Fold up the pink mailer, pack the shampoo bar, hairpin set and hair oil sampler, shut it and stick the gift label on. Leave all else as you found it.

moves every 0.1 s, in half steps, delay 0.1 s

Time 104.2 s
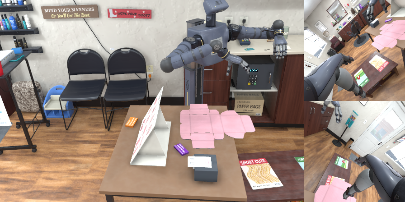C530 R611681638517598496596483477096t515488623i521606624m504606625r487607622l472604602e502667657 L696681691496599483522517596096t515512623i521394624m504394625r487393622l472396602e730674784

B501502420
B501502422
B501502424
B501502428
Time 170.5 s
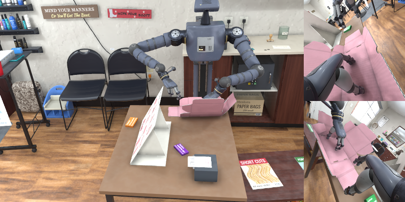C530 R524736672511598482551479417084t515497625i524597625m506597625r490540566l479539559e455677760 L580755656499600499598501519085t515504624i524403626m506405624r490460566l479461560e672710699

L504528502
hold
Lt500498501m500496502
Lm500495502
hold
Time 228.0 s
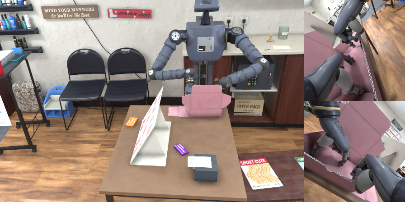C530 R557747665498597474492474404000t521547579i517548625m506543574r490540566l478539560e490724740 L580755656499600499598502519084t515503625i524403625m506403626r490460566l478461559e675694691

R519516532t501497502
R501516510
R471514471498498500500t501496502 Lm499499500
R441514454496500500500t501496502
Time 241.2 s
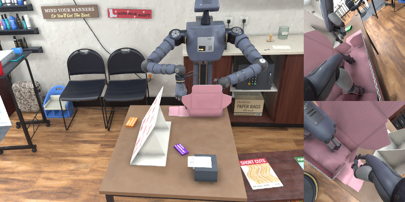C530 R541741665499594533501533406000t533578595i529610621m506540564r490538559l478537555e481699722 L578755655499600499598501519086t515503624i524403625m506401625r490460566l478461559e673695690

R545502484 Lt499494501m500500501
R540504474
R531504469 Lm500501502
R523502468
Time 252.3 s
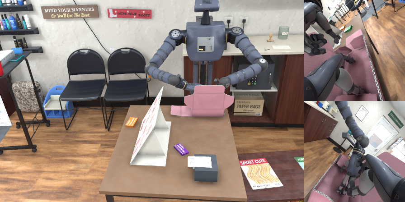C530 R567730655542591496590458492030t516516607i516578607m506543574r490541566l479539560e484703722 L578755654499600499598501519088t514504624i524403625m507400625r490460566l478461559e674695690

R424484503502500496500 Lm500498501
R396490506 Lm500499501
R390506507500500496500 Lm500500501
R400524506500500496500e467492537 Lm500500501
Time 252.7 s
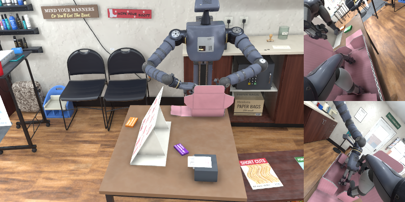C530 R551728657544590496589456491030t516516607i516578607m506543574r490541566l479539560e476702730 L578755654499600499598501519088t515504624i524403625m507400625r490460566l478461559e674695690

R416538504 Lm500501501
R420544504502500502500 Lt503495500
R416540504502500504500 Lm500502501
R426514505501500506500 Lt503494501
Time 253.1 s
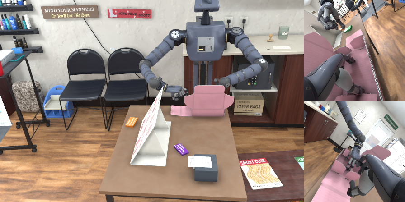C530 R531735658545589496589455491030t516516607i516578607m506543574r490541566l479539560e472701735 L578755654499600499598502519088t515505624i524403625m507400625r490460566l478461559e674695690

R448476501501500508500 Lm500503501
R474466499501500508500 Lt503493502m499504502
R492484499 Lt503492502
Lm500504502
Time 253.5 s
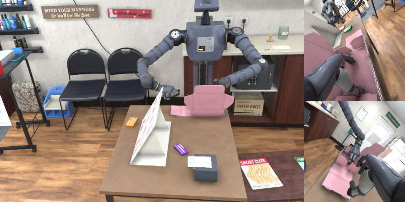C530 R521731659540591496591459491030t516516607i516578607m506543574r490541566l479539560e469697737 L578755654499600499598502519088t514505624i524403625m506401625r490460566l478461559e673695690

R500502496 Lt504492501m500505501
hold
R498528496503500508500 Lt504491501m500506501
R496566496504500520500e505502493 Lm500506502
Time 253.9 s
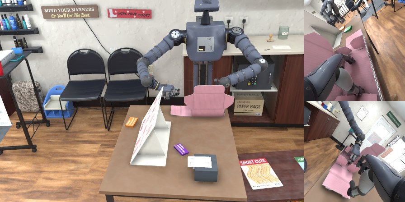C530 R521734659538592497592462491030t516516607i516578607m506543574r490541566l479539560e470698736 L578755654499600499598501518088t515505624i524403625m506401625r490460566l478461559e673695690

R496590498503500526500e507506493 Lm500507502
R498594498503500526500
R498586498502500522500 Lt503491501m500508501
R500570496501500514500
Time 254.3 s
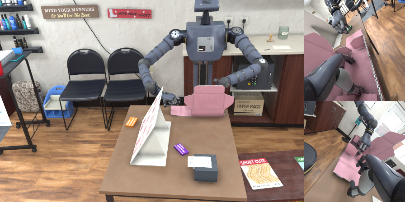C530 R520753659521598499597479490030t516516607i516578607m506543574r490541566l479539560e472700735 L578755654499600499598502518086t516503624i524403625m506401625r490460566l478461559e673695690

R510546497501500508500
R520522496 Lt503491501m500508501
R522500496500500496500
R516488496499500486500 Lm500509501
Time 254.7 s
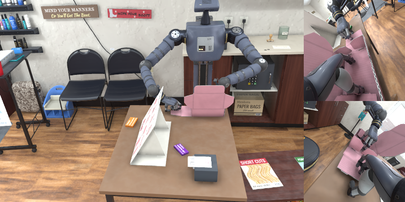C530 R523758659518598499598482490030t516516607i516578607m506543574r490541566l479539560e475703734 L578755654499600499598501519084t516502624i524403625m506402625r490460566l478461559e673695690

R512478497498500478500 Lt502491501
R514474497497500472500
R518474496497500470500
R518476494497500472500 Lt502491501
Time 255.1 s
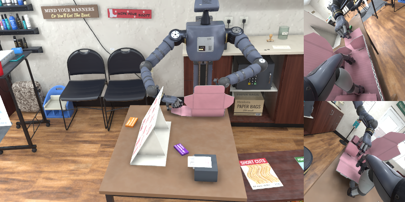C530 R527752659537593496592463491030t516515607i516578607m506543574r490541566l479539560e475705735 L578755654499600499598501519083t516501624i524403625m506402625r490460566l478461559e673695690

R514484495500500480500 Lt502491501m500509501
R506494497501500490500
Lm500510501
Lt501492501
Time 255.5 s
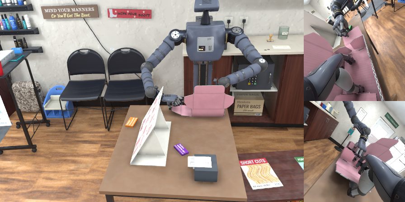C530 R528750659546589496588454491030t516515607i516578607m506543574r490541566l479539560e476707735 L578755654499600499598501519082t516500625i524403625m506402625r490460566l478461559e673694690

hold
Lm501510501
R502500498
Lt501493501
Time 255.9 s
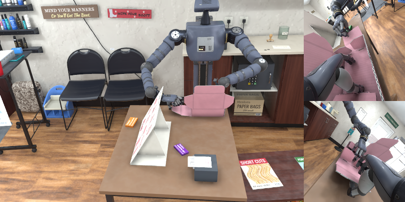C530 R529750659546589496588454491030t516515607i516578607m506543574r490541566l479539560e476707735 L578755654499600499598501519081t516499625i524403625m506404625r490460566l478461559e673694690

hold
Lt501494501
hold
Lt501495501m499505501
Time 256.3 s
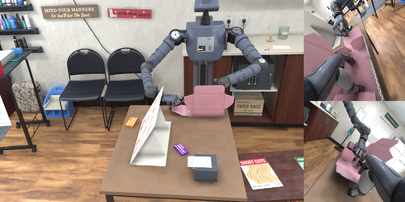C530 R529750659545589496588454491030t516515607i516578607m506543574r490541566l479539560e476707735 L578755655499600499598501519079t516499625i524403625m507407625r490460566l478461559e673694690

R504494498 Lm499504501
R514466497500500496500e490488501 Lm499503501
R527436493499500494500e486480497 Lt501496500
R547426491500500498500 Lt501497500m499502501
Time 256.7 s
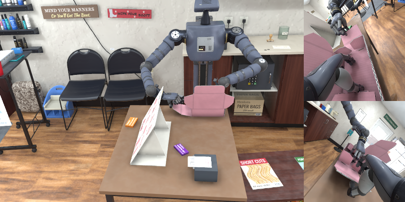C530 R532742658548588496587452491030t516515607i516578607m506543574r490541566l479539560e474704735 L578755655500600499598501518079t516499625i524403625m506407625r490460566l478461559e673694690

R565432490500500502500 Lm499501501
R577444488500500504500 Lt501498500m500500501
R585458488500500504500 Lm500499502
R591474487500500504500 Lm500498502
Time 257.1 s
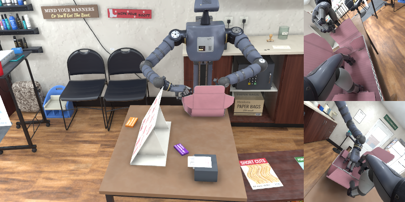C530 R548729657545589496589455491030t516515607i516578607m506543574r490541566l479539560e476702730 L578755655499600499598501518080t516500625i524403625m506407625r490460566l478461559e673695690

R595488487502500504500t500501500e530498461
R593506489502500504500 Lt501499500m499497501
R581516490500500504500 Lm499496501
R548514493 Lm499495501
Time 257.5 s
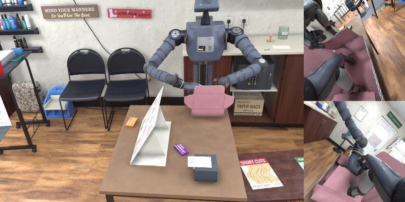C530 R567729655542591497590458491030t516516607i516578607m506543574r490541566l479539560e484703722 L578755655499600499598501518079t515499625i524403625m506407625r490460566l478461559e673695690

R516506494
Lt501500500m499494501
Lm499493501
hold
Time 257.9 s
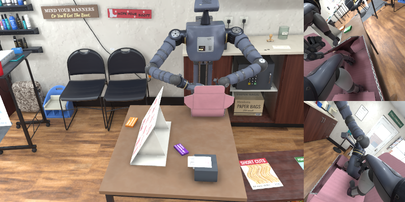C530 R569730655542591496590458491030t516516607i516578607m506543574r490541566l479539560e485703721 L578755655499600499598501518079t515499625i524403625m506406625r490460566l478461559e673695690

R490502497 Lt501501500m500492501
R452490501500500498500t499499500 Lm500492501
R412486505500500496500 Lm500491500
R392498509501500494500e454488545 Lt501503499m499491500
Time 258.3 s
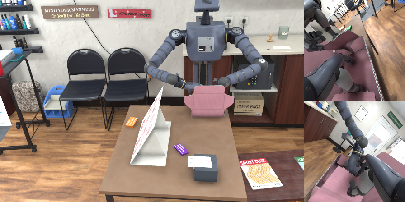C530 R559727656543590496590457491030t515515607i516578607m506543574r490541566l479539560e480702725 L578755655499600499598501519079t516498625i524403625m506406626r490460566l478461559e673694690

R394516508e462490542 Lm499490500
R408534505500500498500e473498535 Lt501504499
R430538503t501500500
R462526500 Lt502503500
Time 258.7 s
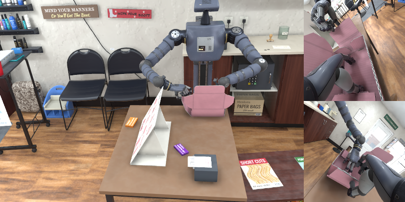C530 R539733658546589495588454491031t515515607i516578607m506543574r490541566l479539560e474702733 L578755655500600499598501519083t515500625i524403625m506401625r490460566l478461559e673695690

Lm500495501
hold
Lm500497501
Lm500499501
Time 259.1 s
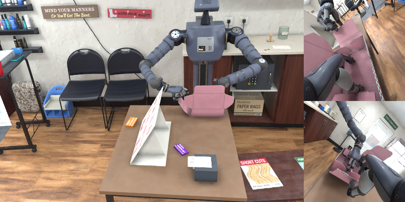C530 R537734658545589495589455491031t516515607i516578607m506543574r490541566l479539560e474702734 L578755655500600499598501519083t516499625i524403625m506399625r490460566l478461559e673694690

Lt501502499i500502500m500497500
R490502499 L504518502t500493500i500510500m500508500
R474502499 L498504500t499490500i500513500m500512500
R458500500 L498498498t499489500i500513500m500513500
R444492505502500496500 L500498500t499490499i500513500m500513500
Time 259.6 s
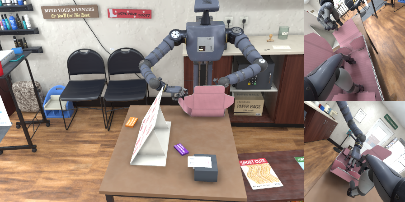C530 R534734658545589496589455491031t516515607i516578607m506543574r490541566l479539560e472701735 L577755655500600500598500519068t515494625i524414625m506406625r490460566l478461559e672694690

R437482508499500492500 L504498502t500491499i500512500m500512500
R436476506499500490500 L506498501t500490500i500512500m500512500
R452480505499500492500 L506500501t500490500i500505500m500512500
R480492502 L504502502t500491500i500505500m500512500
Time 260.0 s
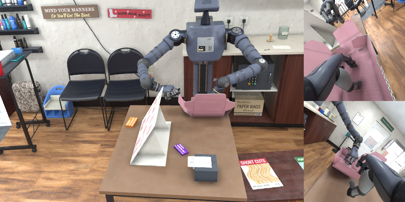C530 R520729659550586495586449491031t516515607i516578607m506543574r490541566l479539560e470699738 L578755655500600500598500519042t515482624i524429625m506421625r490460566l478461559e673694690

R498500500 L504500502t500501500i500501500m501500500
L506500501t501486497i499511498m500506498r500499498l501499499
Lt500498500i500502500m500504500r500499500l501500500
Lt500497500m500504500r500500501
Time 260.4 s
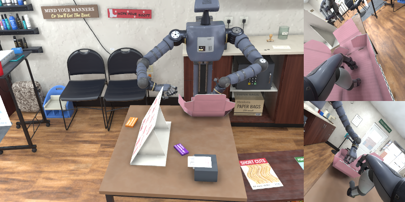C530 R519729659551586495585449491031t516515607i516578607m506543574r490541566l479539560e470699738 L579755655500600500598500519025t515472623i523436624m506429624r490460565l479461559e674694690

Lt500504501m500500501l500500501
Lt501487497i499506498m500505498r500500499l500500499
Lt500501500i500499500m500499500r501500500l500500501
Lt501491498i500504499m500505499r500500498l500500499
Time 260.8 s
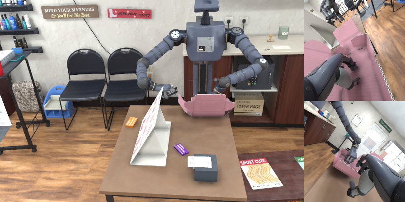C530 R519729659551586495585449491031t516515607i516578607m506543574r490541566l479539560e470699738 L579755655500600500598500519017t516468623i523437624m506434624r490460566l479461559e674694690

L500500502t499507502i501496502m500499502r500500501l500500501
R500498502 L500498504i500497501m500500501
Li500497501r500500501
hold
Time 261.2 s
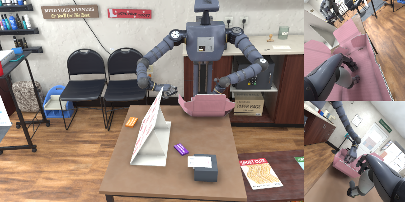C530 R519729659551586495585449491031t516515607i516578607m506543574r490541566l479539560e469699738 L579754655500600500598500519023t515472624i524434626m506434625r490460566l479461560e674694690

L502500500
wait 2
Rt501498504i500504506m500500505
Rt502491512i502513515m499503523
Rt499482516i505521516m499532545
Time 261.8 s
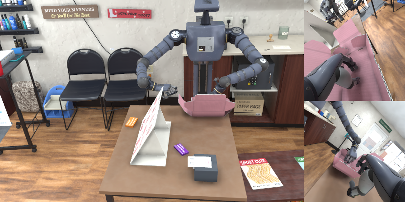C530 R519729659551586495585449491033t517514610i516581612m506543577r490541566l479539560e469699738 L579754655500600500598500519025t515473625i523433626m506433625r490460566l479461560e674694690

Rt499477511i505518510m500558544
Rt498482504i506512502
Rt500492500m501534505
Rt499497499i503503499m501514499
